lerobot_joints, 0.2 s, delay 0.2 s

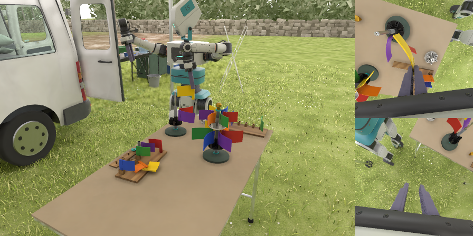R joints 119 43 -91 74 -62 110 -69, 479 -246 1217, -6 19 -98, 95 32 0, 31. L joints 109 36 -101 76 -80 104 -30, 523 275 1081, -7 18 -98, -93 -36 1, 5. Torso joints 401. Base. Camera 2004 965 1527, -81 -44 -38, -48 88 -1
{"right_j1.pos": 119.2, "right_j2.pos": 42.6, "right_j3.pos": -90.5, "right_j4.pos": 74.5, "right_j5.pos": -61.9, "right_j6.pos": 110.1, "right_j7.pos": -68.7, "right_grip.pos": 25, "left_j1.pos": 109.1, "left_j2.pos": 35.7, "left_j3.pos": -100.8, "left_j4.pos": 76.4, "left_j5.pos": -80.3, "left_j6.pos": 103.9, "left_j7.pos": -29.8, "left_grip.pos": 4, "t1.pos": 401.2, "forward.pos": 0.0, "left.pos": 0.0, "turn_left.pos": 0.0}

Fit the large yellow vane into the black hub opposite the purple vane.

{"right_j1.pos": 119.2, "right_j2.pos": 42.6, "right_j3.pos": -90.5, "right_j4.pos": 74.5, "right_j5.pos": -61.9, "right_j6.pos": 110.1, "right_j7.pos": -68.7, "right_grip.pos": 25, "left_j1.pos": 104.4, "left_j2.pos": 22.1, "left_j3.pos": -99.8, "left_j4.pos": 64.5, "left_j5.pos": -83.5, "left_j6.pos": 99.6, "left_j7.pos": -44.6, "left_grip.pos": 0, "t1.pos": 401.2, "forward.pos": 0.0, "left.pos": 0.0, "turn_left.pos": 0.0}
